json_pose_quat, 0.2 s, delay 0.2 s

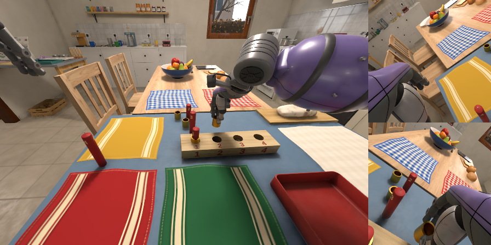R 602 -138 94, 1 0 -100, 100 1 1, 22, tips 15 28 124, 24 65 125, 6 66 125, -10 43 56. L 486 302 267, 0 0 -100, -100 0 0, 96, tips 15 12 123, 21 -106 124, 4 -106 125, -13 -107 122. Base. Camera 237 -4 330, 82 -4 -57, -5 -100 0
{"right": {"position": [0.602, -0.138, 0.094], "rotation": [0.005, 0.703, 0.712, 0.004], "gripper": 0.022, "thumb": [0.015, 0.028, 0.124], "index": [0.024, 0.065, 0.125], "middle": [0.006, 0.066, 0.125], "ring": [-0.010, 0.043, 0.056]}, "left": {"position": [0.486, 0.302, 0.267], "rotation": [0.001, 0.707, -0.707, 0.000], "gripper": 0.096, "thumb": [0.015, 0.012, 0.123], "index": [0.021, -0.106, 0.124], "middle": [0.004, -0.106, 0.125], "ring": [-0.013, -0.107, 0.122]}, "base": [0.000, 0.000, 0.000]}

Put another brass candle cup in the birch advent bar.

{"right": {"position": [0.556, -0.131, 0.084], "rotation": [0.002, 0.702, 0.712, 0.001], "gripper": 0.007, "thumb": [0.017, 0.042, 0.121], "index": [0.022, 0.056, 0.123], "middle": [0.006, 0.061, 0.123]}, "left": {"rotation": [0.000, 0.707, -0.707, 0.000]}}
